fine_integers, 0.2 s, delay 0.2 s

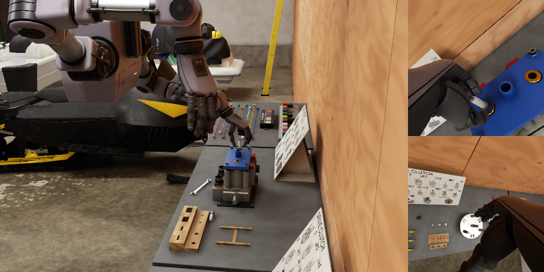R 377 -456 1452, -40 23 -89, 71 -54 -46, 96, tips 15 -12 123, 26 105 124, 5 106 125, -16 106 122, -40 102 103. L 399 520 1018, 0 0 -100, -100 5 0, 31, tips 15 -24 124, 23 -70 126, 5 -70 125, -11 -40 66, -27 -38 60. Base. Camera 575 -1444 1753, -16 93 -33, 99 16 -2
37667,-45573,145164,-24261,-12246,3604,9600,1505,-1208,12306,2592,10543,12443,500,10634,12532,-1610,10620,12174,-3973,10204,10318,39902,52033,101804,-21644,22728,-6,3131,1530,-2360,12444,2252,-6998,12578,500,-6985,12513,-1134,-4044,6589,-2706,-3771,5974,0,0,0

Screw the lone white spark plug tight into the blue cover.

37659,-45599,145164,-24263,-12245,3605,9600,1499,-1201,12307,2592,10539,12445,500,10631,12533,-1610,10615,12175,-3972,10200,10320,39951,52023,100486,-24649,19418,12,3099,1531,-2449,12444,2254,-6845,12578,500,-6935,12511,-1153,-4021,6532,-2719,-3711,5938,-22,-10,-1
